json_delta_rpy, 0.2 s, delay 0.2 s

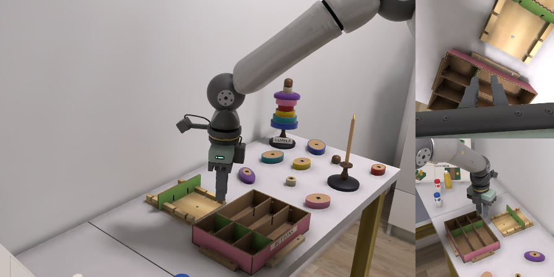R 570 252 93, 0 0 -100, 52 -85 0, 20. Camera 16 963 599, 59 -70 -39, -76 -65 3

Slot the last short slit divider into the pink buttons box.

{"arm": {"position": {"x": 21.1, "y": -4.4, "z": -1.0}, "rotation": {"roll": 0.0, "pitch": 0.1, "yaw": 8.1}}}
